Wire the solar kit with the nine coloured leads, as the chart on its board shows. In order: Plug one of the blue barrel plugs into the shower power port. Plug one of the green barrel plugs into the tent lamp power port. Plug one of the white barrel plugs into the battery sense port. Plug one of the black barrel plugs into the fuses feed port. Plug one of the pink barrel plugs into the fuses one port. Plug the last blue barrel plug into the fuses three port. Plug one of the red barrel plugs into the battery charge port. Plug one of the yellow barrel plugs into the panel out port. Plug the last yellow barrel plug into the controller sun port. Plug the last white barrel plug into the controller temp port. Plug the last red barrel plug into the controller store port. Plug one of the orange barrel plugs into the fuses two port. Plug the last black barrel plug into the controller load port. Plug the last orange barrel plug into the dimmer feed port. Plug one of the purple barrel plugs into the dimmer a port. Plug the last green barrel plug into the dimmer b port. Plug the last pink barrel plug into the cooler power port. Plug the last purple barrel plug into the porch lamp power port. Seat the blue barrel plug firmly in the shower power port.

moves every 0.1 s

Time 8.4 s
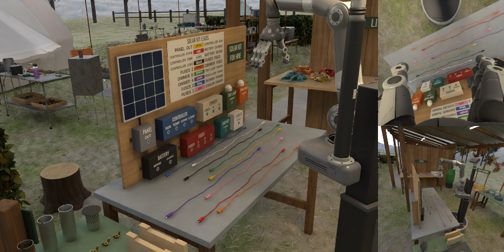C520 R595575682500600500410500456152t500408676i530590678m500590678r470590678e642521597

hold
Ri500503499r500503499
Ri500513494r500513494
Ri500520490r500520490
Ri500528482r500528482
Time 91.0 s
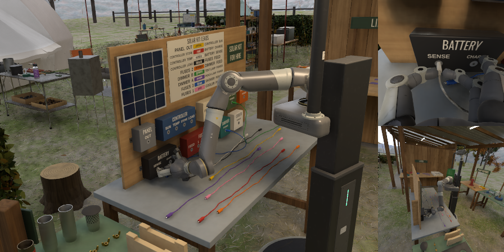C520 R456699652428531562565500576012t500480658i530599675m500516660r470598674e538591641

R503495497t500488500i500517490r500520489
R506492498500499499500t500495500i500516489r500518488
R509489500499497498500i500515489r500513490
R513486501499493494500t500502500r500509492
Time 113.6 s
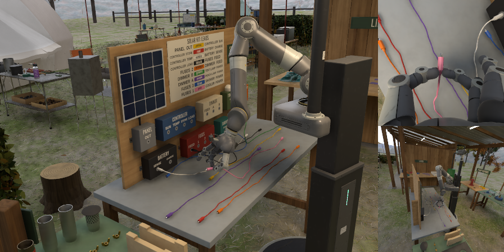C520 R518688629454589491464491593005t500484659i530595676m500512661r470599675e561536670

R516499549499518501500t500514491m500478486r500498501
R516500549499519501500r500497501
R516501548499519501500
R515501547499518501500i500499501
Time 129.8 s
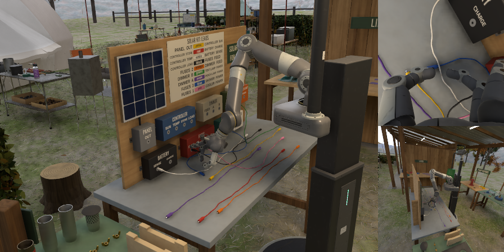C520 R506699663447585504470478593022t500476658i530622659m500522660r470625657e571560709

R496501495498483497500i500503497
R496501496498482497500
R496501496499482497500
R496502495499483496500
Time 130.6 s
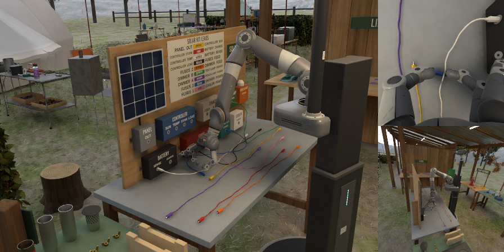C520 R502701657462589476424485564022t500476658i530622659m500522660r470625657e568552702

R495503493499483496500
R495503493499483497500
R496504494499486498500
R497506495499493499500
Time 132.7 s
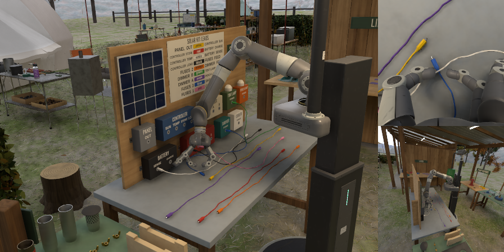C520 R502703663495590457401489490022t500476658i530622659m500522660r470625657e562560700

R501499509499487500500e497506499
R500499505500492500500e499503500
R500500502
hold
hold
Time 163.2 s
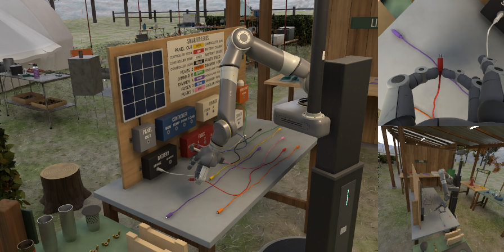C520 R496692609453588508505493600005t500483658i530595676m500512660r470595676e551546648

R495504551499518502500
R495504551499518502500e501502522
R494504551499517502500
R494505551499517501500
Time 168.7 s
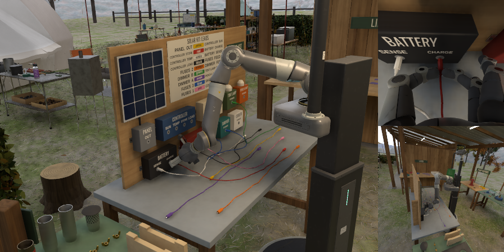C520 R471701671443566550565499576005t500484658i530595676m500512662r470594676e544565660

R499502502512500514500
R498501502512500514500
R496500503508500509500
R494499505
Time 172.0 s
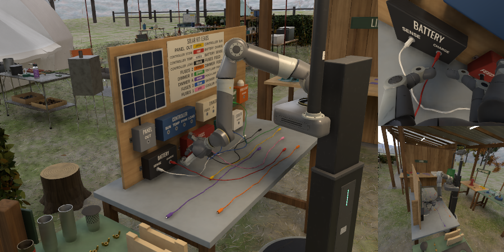C520 R483691667431556546534469589020t500477658i530624657m500521660r470625657e547554653

R514496495504488488500
R514496495503488488500
R515497494502488488500
R515497494501487488500
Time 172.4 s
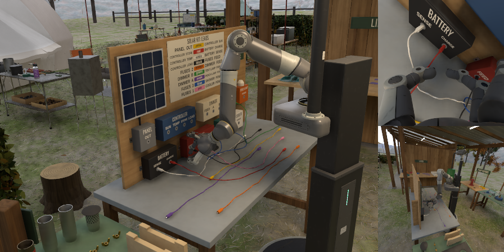C520 R491689664435567535507459591020t500477658i530624657m500521660r470625656e551546655

R514497494501487488500
R515498495500487488500
R515499494499487488500
R515499494498487489500
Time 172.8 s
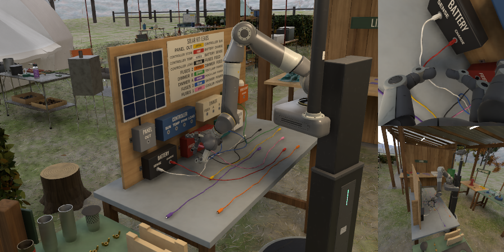C520 R497688661442578523481459589020t500477658i530624657m500521660r470625656e557538657

R515499494498486490500
R516499494497485490500
R517500494496485490500
R517501494495485491500
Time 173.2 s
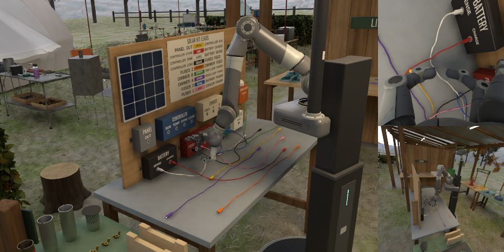C520 R504688659450586510459466584020t500477658i530624657m500521660r470625656e562533663

R517503493494485492500
R517504493494485494500
R518506493493485495500
R518509493492484495500
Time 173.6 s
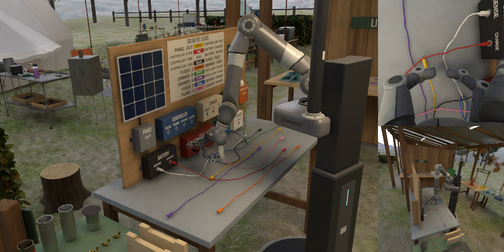C520 R513690655461591491434479572020t500477658i530624657m500521660r470625656e566533677

R516514494492484497500
R513517495492485498500
R508520497493488499500
R503520499495492500500
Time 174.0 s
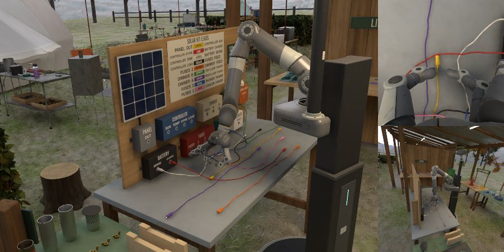C520 R519698653469591474419489557020t500477658i530624657m500521660r470625656e570543696

R501517499
R500512500
R500506499
R500502500
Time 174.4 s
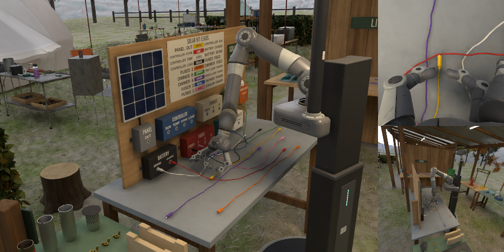C520 R519703652469591470417490555020t500477658i530624657m500521660r470625656e569550700

hold
hold
hold
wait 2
R499503499500497500500t500499500
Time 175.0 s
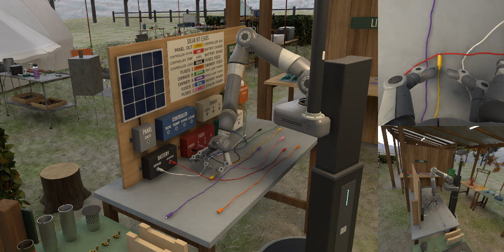C520 R519703652469591470417490555020t500477658i530624657m500521660r470625656e569550700

R497508498500493501500
R495512498499489501500
R495514498499487500500t500501500m500499500
R497514498500491500500t500503499i500498502m500496498r500498502
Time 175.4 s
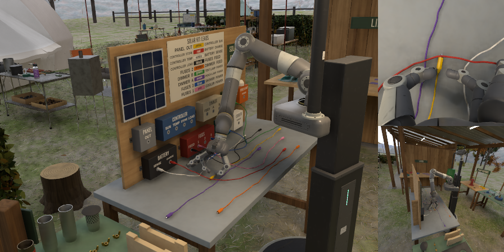C520 R518709651474590465409490540020t500477658i530624657m500521660r470625656e568557704

R498512498500497500500t500501500i500501500m500499500r500500501
R499509499t500502499i500498501m500496498r500498502
R500506500t500501500i500501499m500501501r500500499
hold
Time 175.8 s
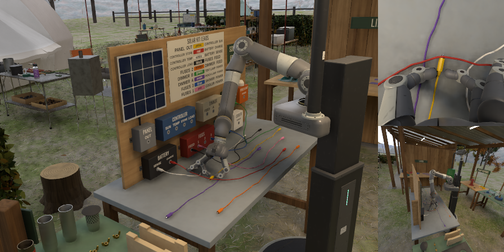C520 R517712651475590465409490539016t500478657i530621660m500518659r470623659e566561705

Rt500500501i500503497r500503497
R500501500t500503501m500496501r500504497
Rt500505500i500503497m500495500
Rm500495500
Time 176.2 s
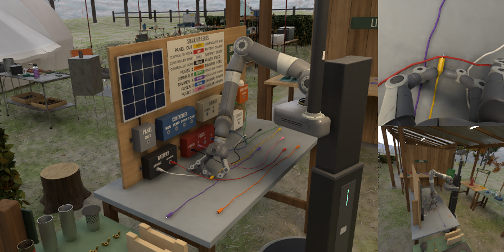C520 R517712651475590465409490539011t500481658i530621661m500516660r470624658e566561705

Rt500504500m500494499
Rt500503500m500495500
Rt500503500m500495500
Rt500502499m500495498r500499500
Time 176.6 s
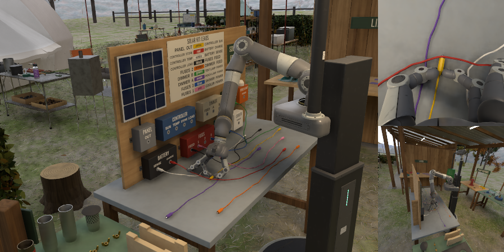C520 R517712651475590465409490539006t500483658i530621661m500513661r470624657e566561705

Rt500507496i500500499m500487492r500496504
Rt500513493i500497503m500479487r500493506
Rt500514492i500494505m500478485r500492506
Ri500493505r500492506
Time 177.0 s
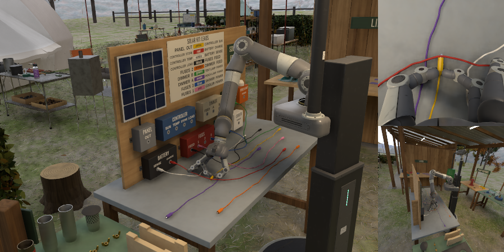C520 R517712651475590465409490539005t500483658i530616664m500512661r470617663e566561705

R499502500i500493505m500478486r500492506
Ri500494504r500492505
Ri500494504r500492505
R500503500t500515491i500494504r500492505
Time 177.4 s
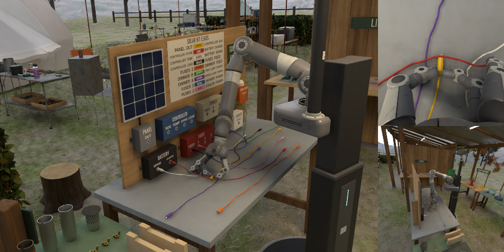C520 R517712651474590465409489539005t500483658i530608670m500512661r470613666e566561705

Ri500494504r500492505
hold
R501502499
hold
Ri500500499m500477485r500492505
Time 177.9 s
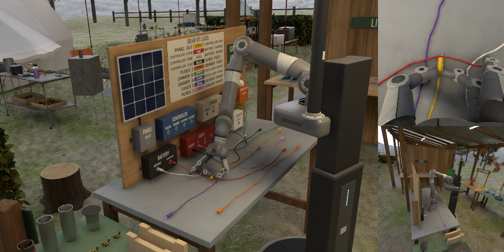C520 R517712651474590465409489539005t500483658i530604673m500512661r470612666e566561704

hold
Ri500499500r500492505
Ri500495502
R501501499i500494503r500492505
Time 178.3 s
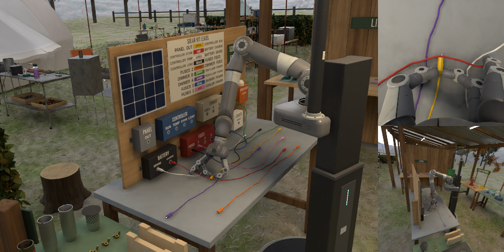C520 R517712651474590466409488539005t500483658i530602673m500512661r470612667e566561704

R501496499
R501488499i500495502r500492505
R502478498500503501500r500492505
R503471498501507504500t500512493i500496502m500481489r500492504
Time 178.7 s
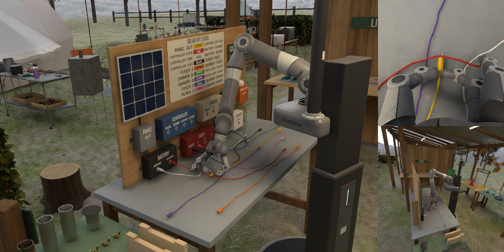C520 R517707651472590466410488541005t500483659i530595676m500512661r470604672e568556704

R503465497503511506500t500508496i500496502m500487493r500491504
R502462497503514507500i500498501m500488493r500492504
R501463495502515508500t500509495m500486492
R500465493502516509500t500511494i500501499m500484490
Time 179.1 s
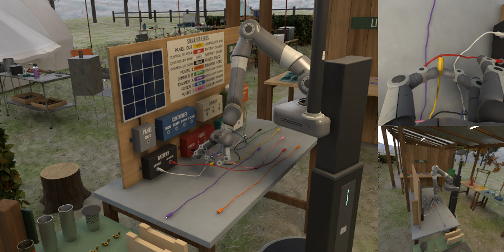C520 R518691649457587476421477557005t500483659i530593677m500512661r470595676e572539694

R497467491502516508500t500512493i500502499m500482489
R495469488501516508500t500513492m500480487
R492472485500516508500t500514491m500478485
R490475483499516508500t500515490m500477484r500501500
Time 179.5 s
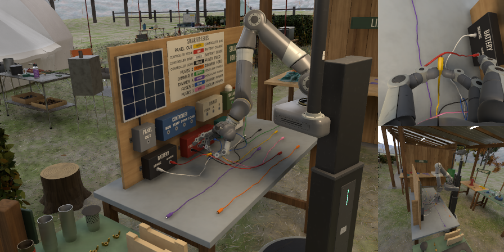C520 R516677645442581490442468575005t500483659i530594676m500512661r470594677e573528681

R487478480498516507500
R486481478498516507500
R484484477497516507500
R483487476496516506500
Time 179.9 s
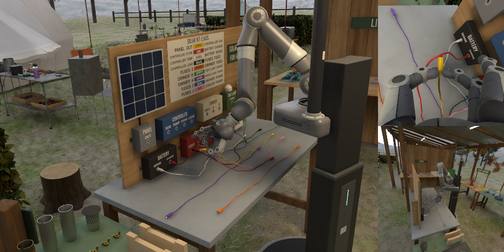C520 R510669637434575501463466586005t500483659i530594676m500512661r470595677e571525668

R481490476496517505500
R481492475495517505500
R480494476495516504500
R477494478494516503500
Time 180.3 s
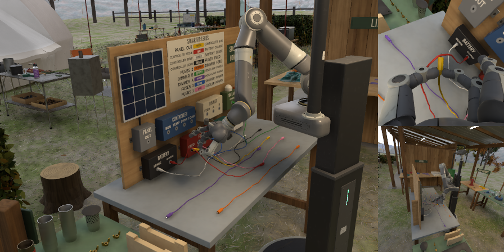C520 R501664625431571515492472596005t500483659i530594676m500512661r470595677e566527656

R475493481493516503500
R473493485493516502500
R471494490493516501500
R469495496493516500500
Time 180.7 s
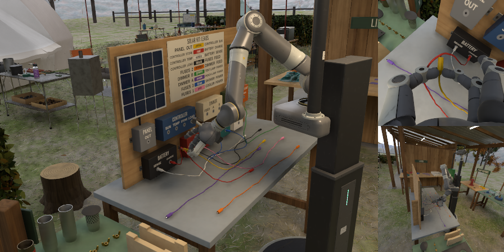C520 R489661619434571524517483597005t500483659i530594676m500512661r470595677e562530648

R468496502493516499500
R468496507492516499500
R469496512492515498500e492512508
R469497516492515497500e491513511
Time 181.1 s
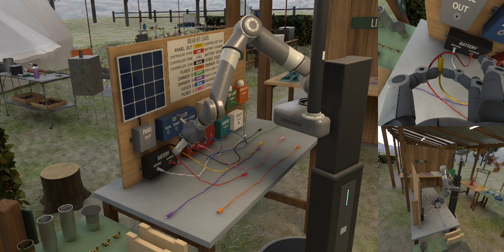C520 R475660621443576531541493591005t500483659i530594676m500512661r470595677e559534649

R469498519492515497500e490514512
R470499520492515496500
R471499522493514495500t500514491m500478486
R472499522494512496500t500512493i500499500m500481489
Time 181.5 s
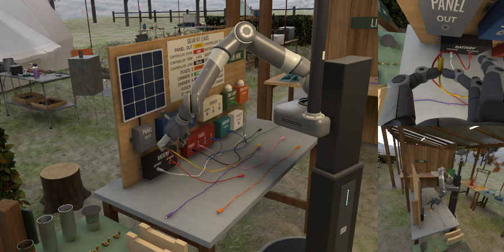C520 R461660630456583534561499580005t500483659i530594676m500512661r470595677e554541654

R476499520496508497500t500511493m500482489r500499500
R481499515498504498500t500508496i500498501m500488493
R487499510499502500500i500500501
R491499507i500501500
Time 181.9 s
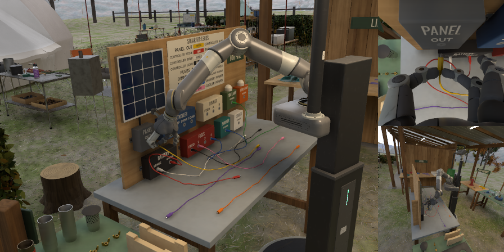C520 R453660636462586534567500574005t500483659i530593677m500512661r470594677e551548657

R496499504t500508495
R499499502
hold
hold
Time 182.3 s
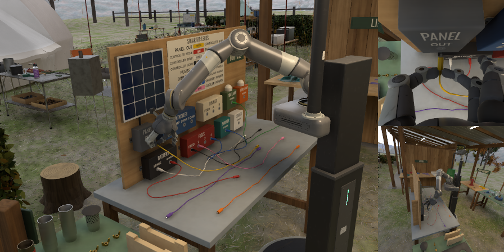C520 R451659638462586534567501574005t500483659i530594677m500512662r470594677e550548657

hold
hold
hold
hold
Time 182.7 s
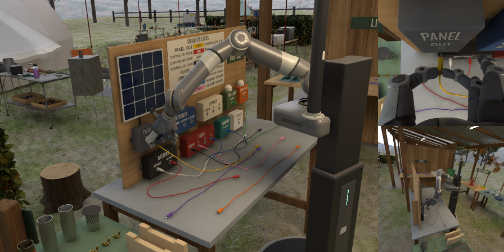C520 R451659638462586534567501574005t500483659i530594677m500512662r470594677e550548657

R497500503499500498500
R494500505498500497500
R494501505498500498500
R496501504
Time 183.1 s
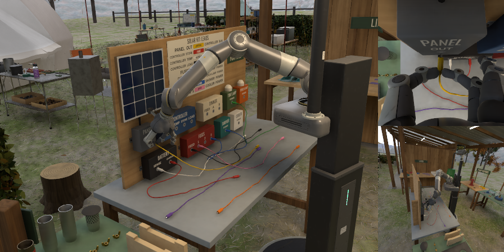C520 R449660639464588532567500574005t500483659i530594677m500512662r470594677e549550659

R497499502500500500500
R498499501
hold
hold
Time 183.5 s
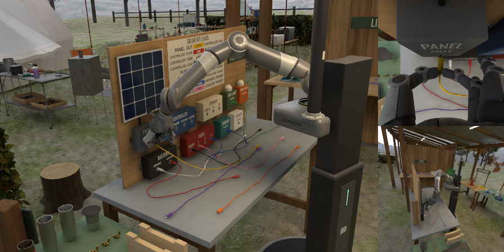C520 R449660640465588532567500574005t500483659i530594677m500512661r470594677e549551659

Rm500486492
Rt500510494m500484490
R500499501t500509494m500485491
R500499502t500512493m500481488r500501499
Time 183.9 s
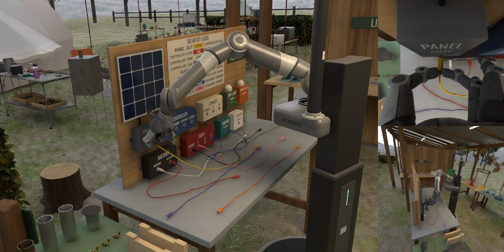C520 R449660640464588532567500574005t500483659i530594677m500512661r470594677e549551659

R500498504t500514491m500478485
R500498505t500516490m500475483
R500498506t500518488m500473480
R500499507t500520487m500470478
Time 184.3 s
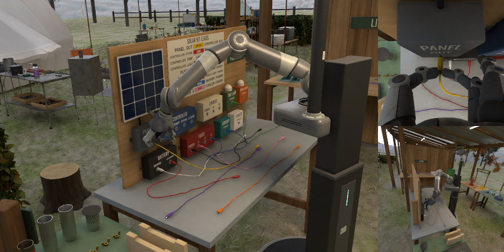C520 R449659641464588532567500574005t500483659i530594677m500512662r470595676e550550660

R499499507t500520486m500469476
hold
R499500506
R500500505
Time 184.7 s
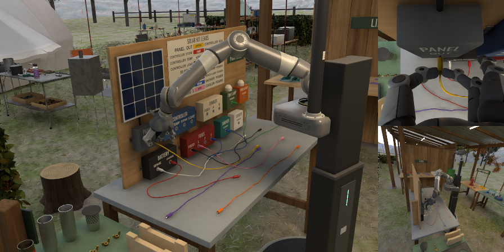C520 R448659641464588532567500575005t500483659i530594677m500512662r470595676e550550660

R502500504501501501500
R502501503505500505500
R502501503509500509500
R501501502510500511500
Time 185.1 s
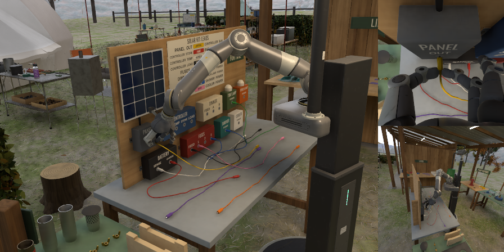C520 R449659641457582537566500575005t500483659i530594677m500512662r470595676e550548656

R501501502510499511500
R501501502511499511500
R500501501511499512500
R500501501510499512500
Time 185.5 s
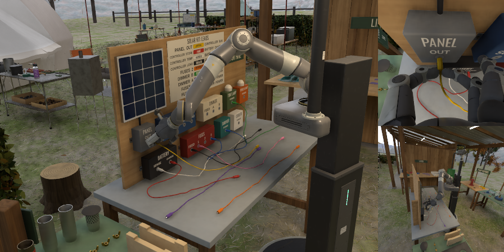C520 R449659641445569547565500576005t500484659i530594677m500512662r470595676e550547647

R500501501510499511500t500519487m500471478r500499501e496508483
R500501501510499511500m500470477
R499501501510499511500m500471478
R497500502506500507500m500470477
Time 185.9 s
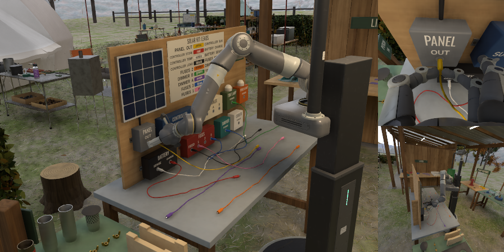C520 R448659641432548555563500578005t500484659i530594677m500512662r470594677e549550639

R495500504t500520486m500469476
R494500507t500521486
R493500508
R493500508
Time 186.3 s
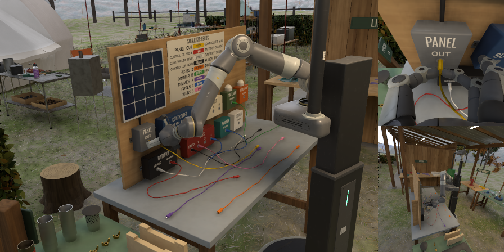C520 R447659642431546556563500578005t500484659i530594677m500512661r470594677e548552638

R493500508
hold
hold
hold
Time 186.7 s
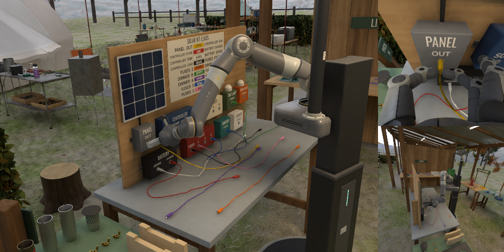C520 R447659642431546556563500578005t500484659i530594677m500512661r470594677e548552638

hold
hold
R493499508
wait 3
R497499505t500518488i500503498m500472480r500504498
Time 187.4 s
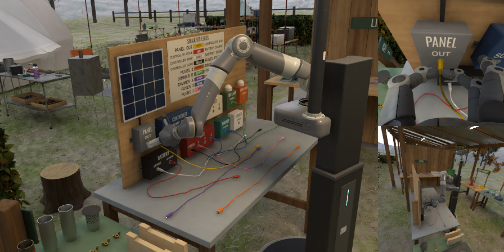C520 R447659642431546556563500578005t500484659i530594677m500512661r470594677e548552638

R500499503t500505495i500515492m500489490r500515492
R500499502t500491499i500517491m500510497r500522487
R500499502t500485499i500522486m500518499r500522486
R501499501500500500500t500483500i500518487m500521501r500516489
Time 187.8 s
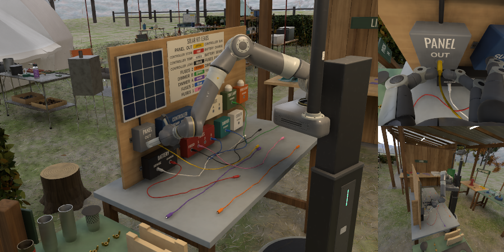C520 R447659643431546556563500577016t500478658i530611668m500517658r470613666e548551638

R502500499t500489500i500514489m500513502r500512491
R503499497t500496500
R504497496m500500501
R509496495500500499500m500499500
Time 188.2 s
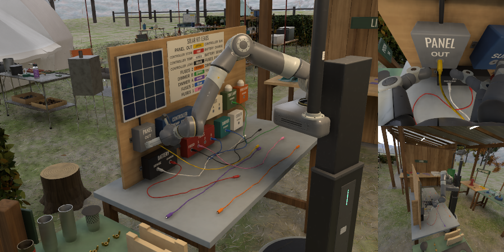C520 R448658641431546556563500578039t500468658i530624657m500530660r470624658e549550637

R514497494499501498500
R520496490497501497500
R528496486496502496500
R537495486495503494500
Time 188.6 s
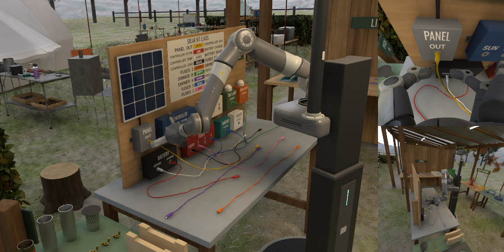C520 R457657637434550555564500577038t500468658i530624657m500529660r470624658e552544636

R544497487494503492500
R548499495493504491500
R549502503492505491500e517476514
R548505512492505490500e516478519
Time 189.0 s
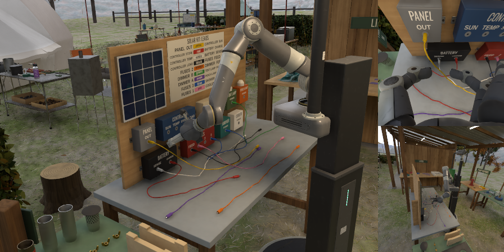C520 R478656635443563553568500573038t500468658i530624657m500529660r470624658e560533639

R546507520493505490500e516480520
R542509526493505490500e515483523
R539511531493505490500
R537513534493505490500
